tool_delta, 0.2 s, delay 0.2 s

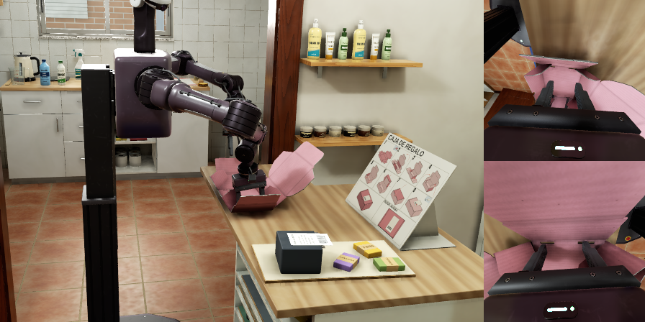R 58 687 1770, 12 98 13, -96 15 -23, 69. L 5 576 2047, 7 88 -46, 97 4 22, 41. Base. Camera 1583, 1 29 96, 100 -4 0

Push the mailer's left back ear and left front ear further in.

R501501508502500500501 L498514528502497499562 B500500500
